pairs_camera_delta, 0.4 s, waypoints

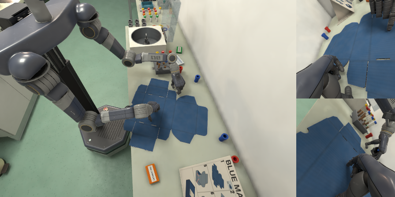R 29 97 932, 22 61 76, 29 -79 54, 57, tips 13 -1 125, 14 97 126, 6 43 74, -10 40 66, -21 39 59. L 198 -55 1037, 3 62 78, -39 -71 58, 25, tips 16 -18 108, 16 -74 107, 6 -44 73, -10 -41 65, -21 -39 59. Base. Camera 838, 0 -57 -82

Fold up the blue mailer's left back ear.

R: position x=+0 y=+13 z=+12 rotation rx=+0.4 ry=-0.9 rz=+0.5 grip=+10 thumb thumb_x=+4 thumb_y=-8 thumb_z=-1 index index_x=+2 index_y=+3 index_z=-1 middle middle_x=+0 middle_y=+0 middle_z=+0 ring ring_x=+0 ring_y=+0 ring_z=+0 little little_x=+0 little_y=+0 little_z=+0 | L: position x=+2 y=+2 z=+0 rotation rx=+0.1 ry=-0.2 rz=+0.1 grip=+2 thumb thumb_x=+0 thumb_y=+1 thumb_z=-1 index index_x=-1 index_y=-3 index_z=+1 middle middle_x=+0 middle_y=+0 middle_z=+1 ring ring_x=+0 ring_y=+0 ring_z=+0 little little_x=+0 little_y=+0 little_z=+0 | base forward=+0 left=+0 turn_left=+0.0
